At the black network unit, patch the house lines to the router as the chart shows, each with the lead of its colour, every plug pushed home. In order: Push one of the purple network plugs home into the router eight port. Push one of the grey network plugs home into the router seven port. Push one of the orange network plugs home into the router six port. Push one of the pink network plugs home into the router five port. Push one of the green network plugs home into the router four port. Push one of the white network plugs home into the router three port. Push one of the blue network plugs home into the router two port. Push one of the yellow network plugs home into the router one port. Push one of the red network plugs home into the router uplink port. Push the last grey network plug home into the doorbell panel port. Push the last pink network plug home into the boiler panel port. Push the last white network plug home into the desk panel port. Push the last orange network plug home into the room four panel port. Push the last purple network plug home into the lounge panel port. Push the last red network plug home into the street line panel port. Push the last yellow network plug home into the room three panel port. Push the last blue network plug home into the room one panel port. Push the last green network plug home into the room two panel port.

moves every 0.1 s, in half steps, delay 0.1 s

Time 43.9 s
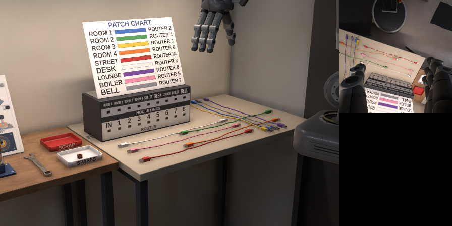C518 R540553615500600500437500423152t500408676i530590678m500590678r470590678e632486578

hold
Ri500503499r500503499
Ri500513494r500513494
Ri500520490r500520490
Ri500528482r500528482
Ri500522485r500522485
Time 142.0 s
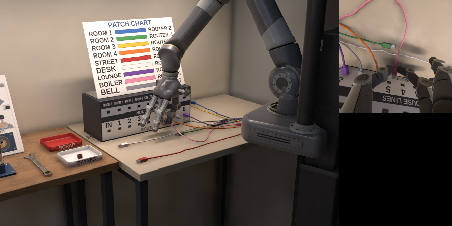C518 R497638667493599508429500429008t500482675i530595676m500514677r470606672e566499636

R489502520
R492500510
hold
R500500500
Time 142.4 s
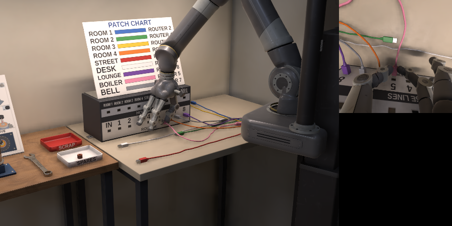C518 R494639672494599508426501433008t500482675i530595676m500514677r470606672e563501638

hold
hold
R500500500499500502500
R497500503
R496500505501498503500
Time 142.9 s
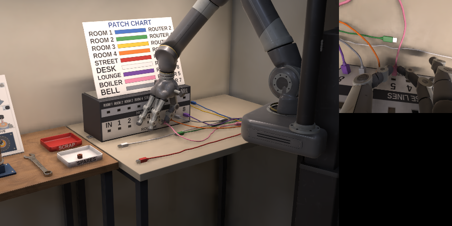C518 R494639672493599508426500433008t500482675i530595676m500514677r470606672e563501638

R494502504
R496500505
R496500505
R496500505
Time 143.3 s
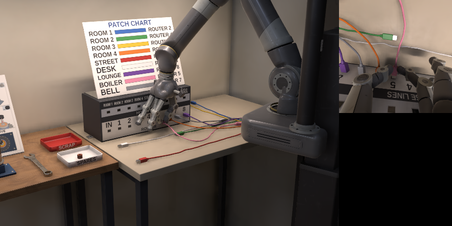C518 R493639673492599508426500432008t500482675i530595676m500514677r470606672e563501639

R496500505502498501500
R496500507503496503500
R494500511503496503500
R494500513503496503500
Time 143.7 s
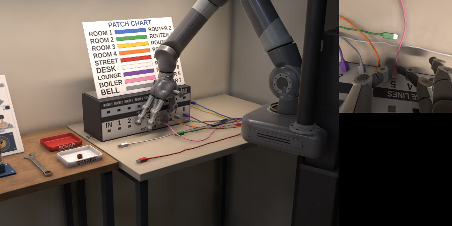C518 R493639674492599509427500432008t500482675i530595676m500514677r470606672e563501639

hold
hold
hold
R499500502500500500500
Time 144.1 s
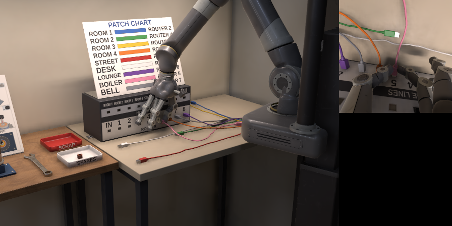C518 R493639675490599510428500430008t500483675i530595676m500514677r470606672e563501639

hold
hold
hold
R500500500
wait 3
Ri500499500m500466482
R497500503502500501500t500512496m500483493r500501499
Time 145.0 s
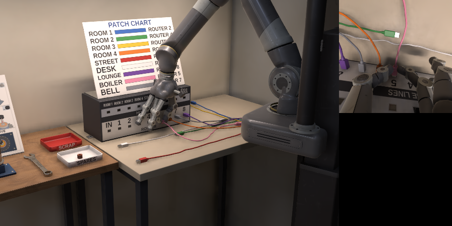C518 R493639675491599510428500430008t500482675i530595676m500514677r470606672e563501639

R496502505503498503500t500499500i500501500m500499500r500501500
R496502505505498504500t500498500i500501500m500501500r500501500
R497500501503500503500t500497500m500502500
R505504491501506504500m500501499
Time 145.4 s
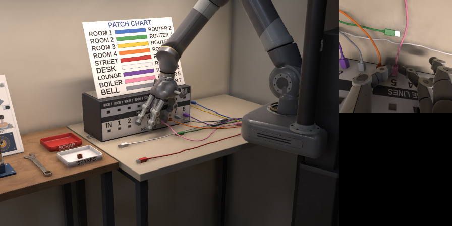C518 R492639675489599513429501430012t500480675i530596676m500516678r470606672e563501638

R512504483501510509500
R514504477501510509500
R511504479499510508500t500503501i500529480m500497501r500517487
R506504487t500504500r500520484
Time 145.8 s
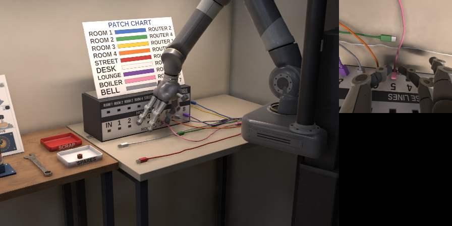C518 R494640671484598514424497435014t500479675i530596676m500517677r470605672e565499635

R504500495r500518486
R503500499t500505500m500495500
R499500502t500505500m500495500
Rm500495500
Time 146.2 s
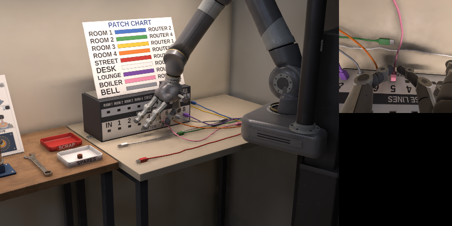C518 R495640670483598514423496436008t500482676i530624657m500514678r470622660e566498634

R497500501t500505500m500495500
R497500501t500505500m500494500
Rt500506500m500494500
Rt500502499m500497499
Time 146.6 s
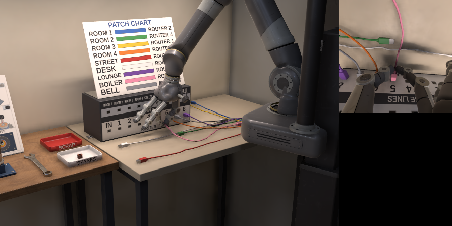C518 R495640670483598514423496436001t500485677i530624657m500510679r470625657e565498634

Rt500514494i500498502m500480490r500498501
Rt500525487i500496504m500464478r500495504
R496500507t500535479i500493506m500450464r500492507
R492500510t500536478i500492506m500449462r500492506
R489500515i500492506r500492506
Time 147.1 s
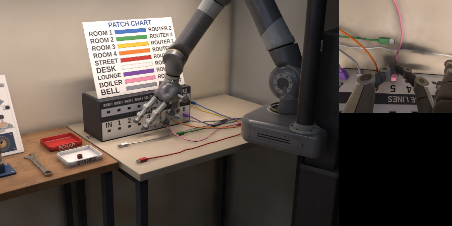C518 R495640670484598514423496436000t500487676i530621660m500509679r470620661e565498634

R485498520t500535479i500492506r500492506
R483498524i500492505r500492505
R483500526i500492505r500492505
R480498527i500492505r500492505
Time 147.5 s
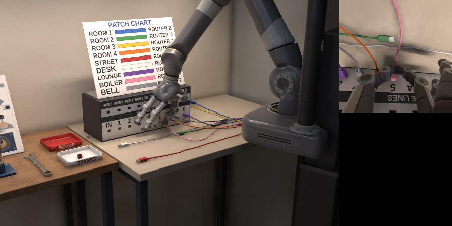C518 R494641672484598513423496436000t500488676i530611667m500509679r470611668e564499636

R480498529i500492505r500492505
R487500521i500492505r500493504
R493500508i500491504
R497500501i500493503
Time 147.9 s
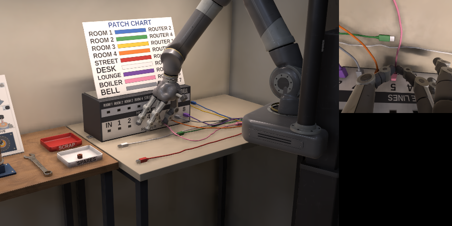C518 R494640672485598513423496436000t500487676i530602673m500509679r470601674e564500636

R501500498i500495502r500498501
R500500500
Rm500452464
Rr500499500
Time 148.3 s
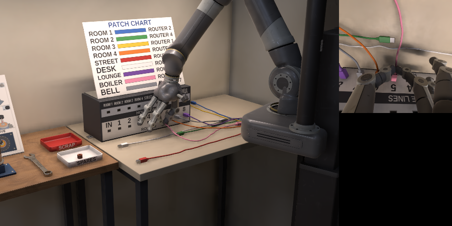C518 R494640671484598514423496436000t500489675i530595676m500506678r470598675e565499635

hold
Rt500533480m500453465
Rt500523487i500508497m500465477r500507496
R497496501t500504496i500517491m500491493r500517490
R504486495500492500500t500490500i500522487m500512500
R510478489500482500500t500488500m500515500r500516489
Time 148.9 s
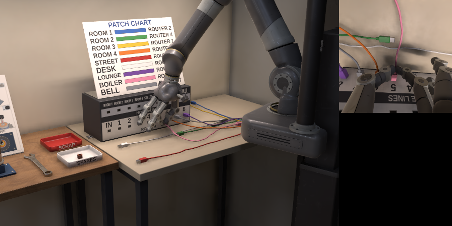C518 R494640671483598514423496436000t500488676i530602673m500507678r470603672e565499635

R520476484499464497500t500489500i500515489m500515500r500514489
R523478487497448495500t500493501i500510492m500509501r500511491
R522484491497440495500t500498500m500502500
R523488493497438495500
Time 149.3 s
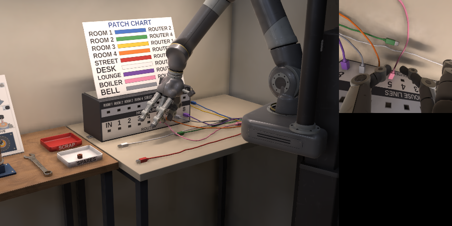C518 R498635668482598509442497418023t500476676i530622659m500522678r470622659e572496636

R523492493500436494500t500501500
R523496493500436494500m500499500
R523498495500438494500
R522498497501438496500
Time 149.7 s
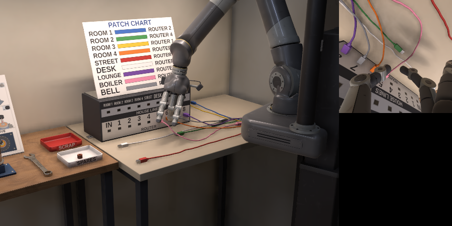C518 R503633666484599500487498401022t500476676i530625657m500522678r470624657e579496640

R521500494501438496500
R521504494502438494500
R520506496504438495500
R520508498504438495500
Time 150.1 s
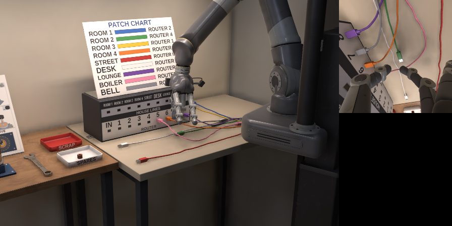C518 R508633665489599495535499406021t500477676i530625657m500521678r470624657e582497644

R518512498503446497500
R511516498503456499500
R509518499501474498500e502512524
R505518497501490498500e501512523
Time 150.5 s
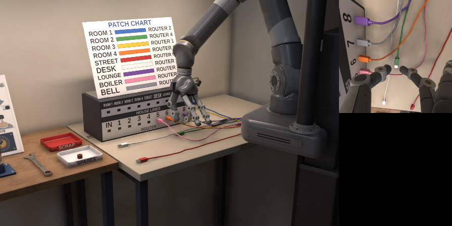C518 R511636665493600494570500429021t500477676i530625657m500521678r470624657e584498648

R503514499
hold
R500502500
hold
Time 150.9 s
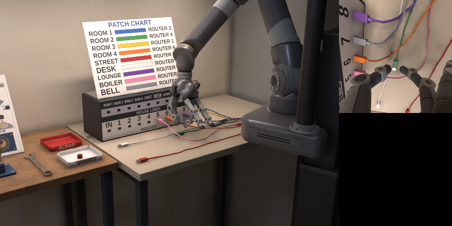C518 R512639664495600494573500432021t500477676i530625657m500521678r470624657e584500652

hold
hold
R492502491m500501500
R483508482500502500500t500503499i500499501m500496499r500499501
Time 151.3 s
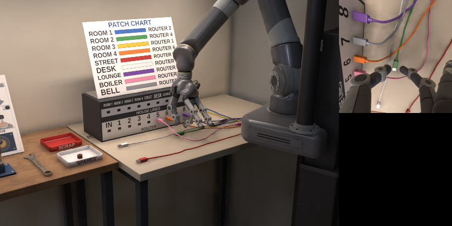C518 R512639664495600494573500432021t500477676i530625657m500521678r470624657e583500652

R482518479t500502500i500500499m500498500r500501500
R486526485t500504499i500499501m500495499r500499501
R492528491t500508497i500496503m500489496r500494505
R497526497t500501500i500502498m500498500r500499500
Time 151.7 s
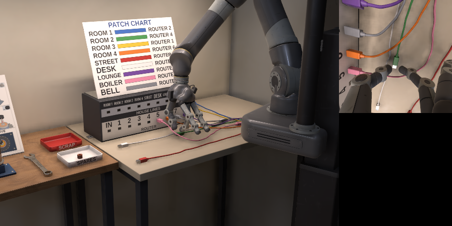C518 R508644661495600494573500431015t500479675i530622660m500518677r470624658e579502653

R500518500t500498501i500503497m500503502r500502498
R502510501t500494502m500508503
R507502504m500507501
R512500508m500503500
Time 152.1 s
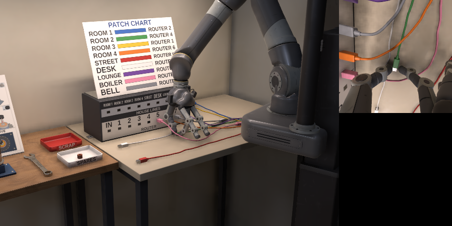C518 R509647661495600494573500431017t500479676i530624657m500519678r470624657e577504655

R513500511
R514500513
R516504516
R514508513
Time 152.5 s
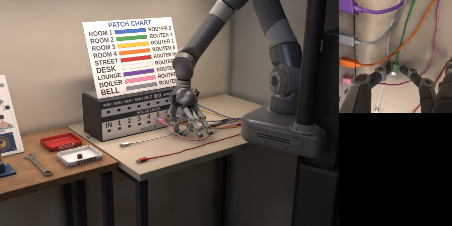C518 R512647663494600494573500431021t500477676i530624657m500521678r470624657e579503655

R510506508
R507506504
Rt500504500m500496500
hold
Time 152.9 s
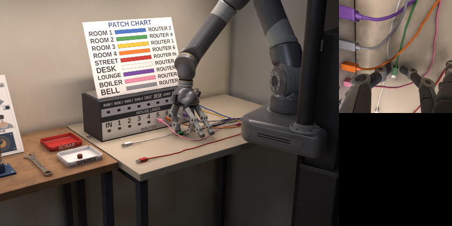C518 R513647664494600495573501432020t500478675i530624657m500521678r470624657e580503656

Rm500496500
Rt500504500m500496500
Rt500504500m500496500
Rt500504500m500501500
Rt500503499i500499501m500495498r500499501
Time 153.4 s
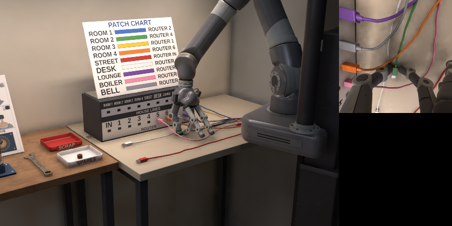C518 R513647665494600495573501431013t500480676i530624657m500517678r470624657e580503656

Rt500507497i500493506m500488495r500495504
Rt500510496m500482493r500493506
Rt500510496i500492506r500492506
R503498497t500511496i500492506r500492506
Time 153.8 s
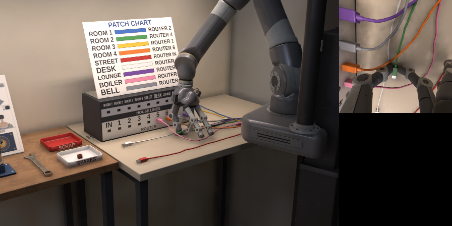C518 R513647665494600495573501431010t500481675i530620661m500515677r470621660e580503656

R501486496i500492506r500492506
R499472497i500492505r500492505
R498466499i500492505r500492505
R500474500i500492505r500492505
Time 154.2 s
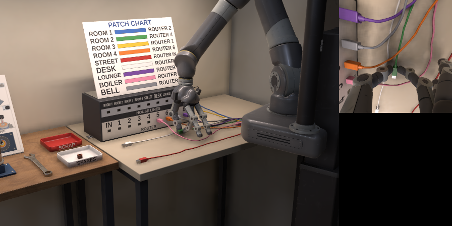C518 R513644664494600494573500431009t500482675i530611668m500514677r470612667e582502654

R498488499i500492505r500492504
Ri500492505r500493504
R500500500i500493503r500493504
hold
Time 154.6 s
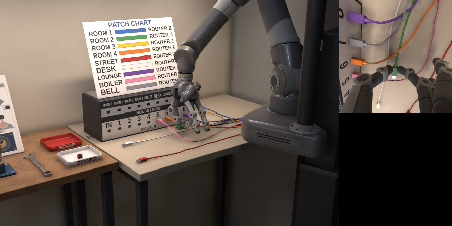C518 R513641664495600494573500431009t500482675i530601673m500514677r470602672e583501652

R498490499500504500500t500517492i500499500m500475488
R496476499500512500500t500524488i500499500m500465481r500498501
R489466496502526501500t500525488m500465480r500498501
R480464491502544501500i500498501m500465480r500498501
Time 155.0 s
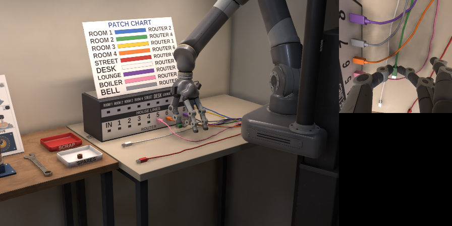C518 R513638664494600495570500428008t500482675i530597675m500514677r470598675e584499650

R472468488500554500500r500498501
R467478487500558500500r500498501
R465488486500560500500
R464496488502562501500
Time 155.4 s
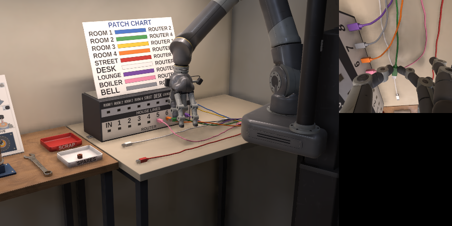C518 R507632662492600498537501407008t500483675i530596676m500514677r470596676e582496643

R463502490502562501500
R463506490500562500500
R465510492500562500500
R466514495502560501500
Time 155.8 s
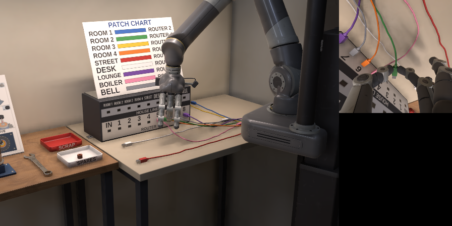C518 R499632660493600502490501401008t500483675i530595676m500514677r470595676e575497639

R466518499502560501500
R469520504502562501500
R471518509502558501500
R477516513500548500500
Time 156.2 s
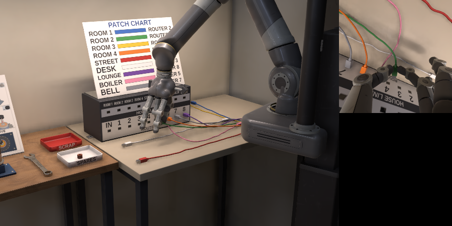C518 R491636660495600506446502416008t500483675i530595676m500514677r470595676e565500638

R480514516500532500500
R480510521500514500500
R485504518
R491500514
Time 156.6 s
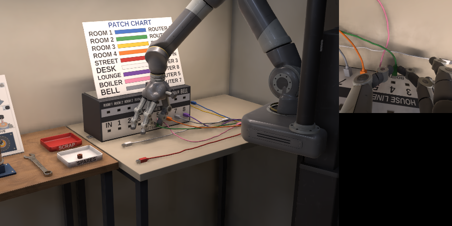C518 R486639663497600507426503433008t500483675i530595676m500514677r470595676e559503640

R496498507
R499500502502502501500
hold
R500500500500500500500
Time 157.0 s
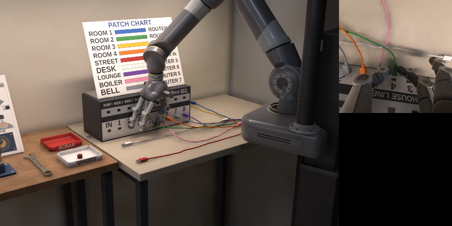C518 R485639665497600508426503433008t500483675i530595676m500514677r470595676e558504640

hold
hold
R498500499
R497500503499500502500
